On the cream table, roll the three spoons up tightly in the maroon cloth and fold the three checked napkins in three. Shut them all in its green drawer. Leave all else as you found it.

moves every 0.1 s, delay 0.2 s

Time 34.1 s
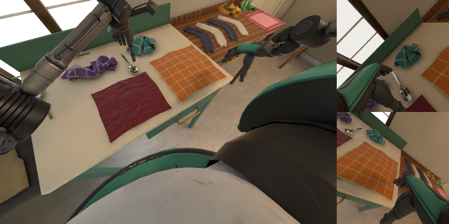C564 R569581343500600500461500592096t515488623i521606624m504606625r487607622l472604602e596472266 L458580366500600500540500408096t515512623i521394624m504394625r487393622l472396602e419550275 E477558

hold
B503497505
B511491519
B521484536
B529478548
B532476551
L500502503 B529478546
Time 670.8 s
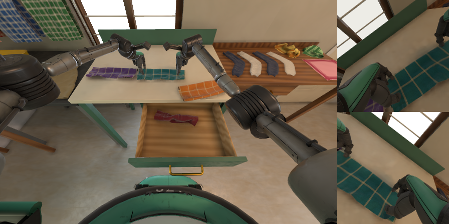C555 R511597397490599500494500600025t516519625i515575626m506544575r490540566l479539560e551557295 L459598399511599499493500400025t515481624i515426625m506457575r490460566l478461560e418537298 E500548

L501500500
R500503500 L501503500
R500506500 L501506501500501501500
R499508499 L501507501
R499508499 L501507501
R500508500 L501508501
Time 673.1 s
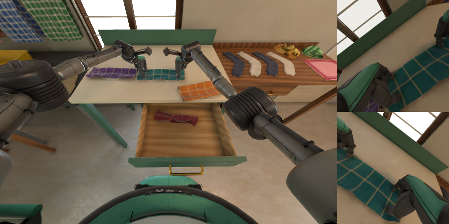C555 R511603398489599499494500600025t515519625i515575626m506544575r490540566l479539560e550558295 L460604400510599499492500400024t515481624i515426625m506457575r490460566l478461560e421540299 E500548

Rt501515497i502486497 Lt501485497i501513497
Ri501489498m500500497l501500497 Lt501486497i501513497m500500497r500500497l501500497
Rt500508499i500493499m500500497r500500497l501501498 Lt500490498i501509498m500500497r500500497l500500498
Rt500502500i500499500m500500497l501501498 Lt500497500i500502500m500500497r500500497l500500498
R500502500t499499501i499501501m500500497r499500497l500500498 L500503500t500501501i500499501m500500497r500500497l500500498
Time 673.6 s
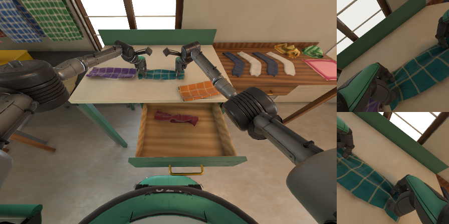C555 R511604397489599499494500600004t516533622i517561623m507544571r491540563l479539557e550558295 L460605400510599499492500400005t516468622i516438623m507457571r490460563l479460557e421540299 E500548

Rt499497501i499502501m500500497r499500497l500500498 Lt499503502i499497502m500500497r500500497l500499498
R500503500i499503501r500501498 Lm500500497r500499498l500499498
Rt499497501m500500499r500501500 Li499497501m500499499
Rt499497501i499503501m500500501r500501501l500500501 Lm500500501r500499501l500500501
R500504501m500500502r500500502 Lm500500502
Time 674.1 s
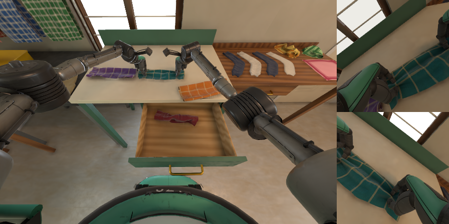C555 R511604398489599499494500600002t516535622i516560624m507544567r490540559l479540554e550558295 L460604400511599499492500400002t516465623i516440624m507456566r490460559l479459554e422540299 E500548

Rt499495501i499503501l500500502 Lt500505501i500497501m500500502r500500502l501501502
R500504500t499493501i499505501m500500502r500499503l501498503 Lt499507501i499495501m500500505r500500503l501502503
Rt499492501i499507501m500500502r500498503l501498503 Lt499509502i499494502m499500505r500500504l500501504
Rt500493501r500499503l501499503 Lt499509501i499494501m499500505l500501504
Rt500494501i500506501m499500502r500500502l500500502 L499505500t499508502i499494501l500500502
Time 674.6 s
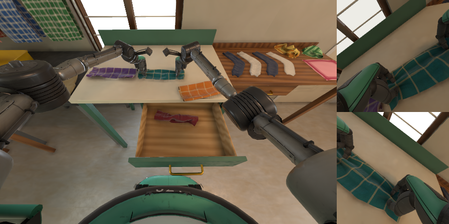C555 R511604398489599499494500600007t515531623i515563624m507543569r490540562l479539556e550558295 L460604400511599500492500400006t515468623i516437624m507456570r490459562l479461557e422540299 E500548

Rt500494501i500505501m499500502 Lt500508501i499494500m500500502r500500502
Ri500505501m500500502r500501502 Li499495501
R500504500t499499501i499501501m500500503l500501501 Lt500503501i500499501r500501502
Rt500503500i500499500r500500501 Lt500496500i500504500m500500499r500501500
Rt501509498i501493498m500500499r500500498l500501498 L499505500t500490498i501509498m500500497r500500497l500499498
Rt501515496i502487496m500500497r500500497 Lt501486496i502514496l501500497
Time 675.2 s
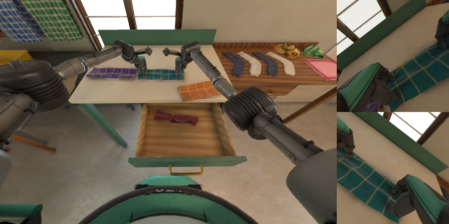C555 R511603398489599500494500600015t515525624i515568625m506543572r490540566l479538559e550558295 L460604400511599500492500400014t515473624i515432625m506457574r490459566l479461559e422540299 E500548

R500503501l501500497 Lt501488497m500500497r500500497l501499497
R500502501m500500497r500500497l501501498 Li501507498m500500497r500500497l501499498
R500502500i500496500m500500497r500500497l501501498 Lt500496499m500500497l500500498
R500502500t500503500m500500497l500500498 Lt500496499i500504499m500500497r500500497l500500498
Rt500504500i500496500m500500497r500500497l500500498 L500503500t500496499i500505499m500500497l500500498
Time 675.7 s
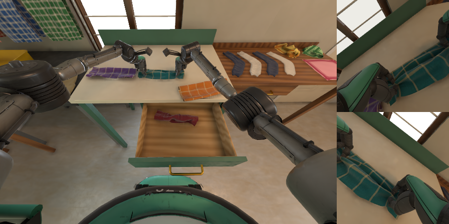C555 R511604397490599499494500600000t516539621i517556622m506543570r490540563l479540556e550558295 L460605400510599499492500400000t516460621i517444622m506457570r491460562l479460556e422540299 E500548

R500503500t500505499i500495499m500500497l500500498 Lt500495499m500500497r499500497l500499498
Rt500506499m500500497r499500497l500501498 L500504500m500500497l500499498
R500504500t500504499i501496499l500501498 Lt500496499i501504499m500500497r500499498l500499498
Rm500501498r500501498l500501498 Li501505499m500499498
Rt500507498i501493498 Lt500494498i501506498m500499498r500499499l500499499
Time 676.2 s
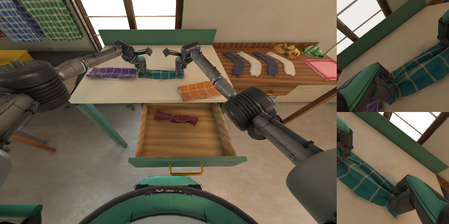C555 R511604398489599499494500600000t516539622i516556623m507543565r490540559l479541553e550558295 L460605400511599500492500400000t516460622i516444623m506456566r490460558l478459553e422541299 E500548

Rm500501499 L500505500t500493498i501507498m500499499r499499499
Rm500501499r499501499
Rt500508498i501492498 Lr500498499
Rr499502499
Ri501492497
R501504500t501509497i502491497 L499504500
Rt501510497
L500505500i501508497
Lt500492498
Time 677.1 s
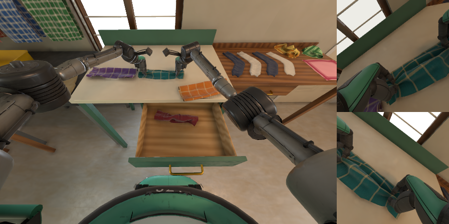C555 R511604398489599499494500600000t516539623i516555624m507545562r490543556l478542551e550558295 L460605400511599500492501400000t516460622i517444624m506455563r490457556l478458551e422541299 E500548

hold
R500504501i501490496 L499504500
hold
hold
hold
R501501500 L499502499
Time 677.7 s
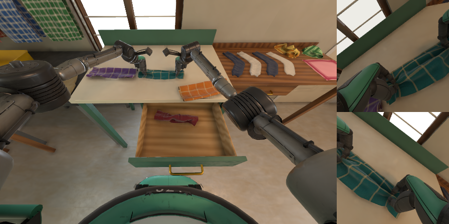C555 R511604398489599499494500600000t516540623i517556624m507545562r489543556l478542551e550558295 L460604400511599500492500400000t516459622i516444624m506455563r490457556l478458551e422541299 E500548

R501499500 L499499499
R501495500 L499495499
R501492499 L499491499
R501489499 L500488499
R501489498 L499488498
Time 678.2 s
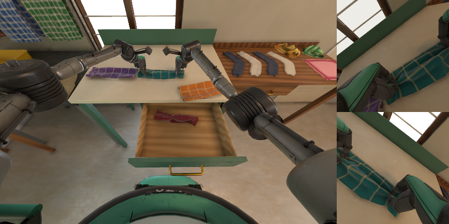C555 R511603397490599499494501600000t516540623i517555624m507545562r489543556l478542551e550558295 L460604399510599499492500400000t516459622i516444624m506455563r490457556l478458551e421540298 E500548

R501489499 L499489498
R501490499 L499490499
R500491500 L500491500
R500493499 L500492499
R500496499
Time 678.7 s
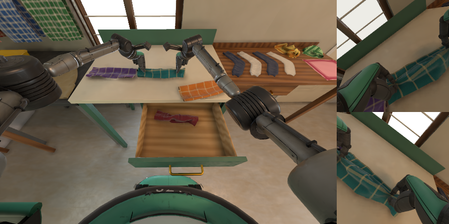C555 R511597397490599499494500600000t516540623i517555624m507545562r489543556l478542551e552558295 L460598399510599499492500400000t516459622i516444624m506455563r490457556l478458551e418538298 E500548

hold
hold
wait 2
R501497496 L500496496
R501493493 L500493492
R501491490 L500490489
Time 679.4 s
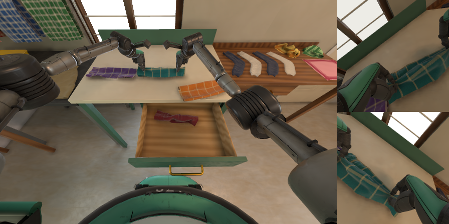C555 R511596396490599499494500600000t516540623i517555624m507545562r489543556l478542551e552557295 L460596399510599499492500400000t516458622i516444624m506455563r490457556l478458551e418537298 E500548

R501490488 L501490488
R501491486500500500500 L501490486
R501490486 L501490484e485491494
R501491484 L501490483
R501491483 L502491482
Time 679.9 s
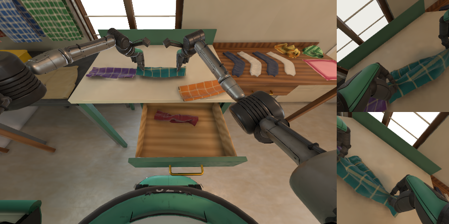C555 R512592392490599499494500600000t516540623i517555624m507545562r489543556l478542551e556561293 L460592394510599499492500400000t516458622i516444624m506455563r490457556l478458551e411534296 E500548

R502493482 L502494481
R502493483 L501494482
R502495484 L501494483
R502496485 L502495484
R502497486 L502496486
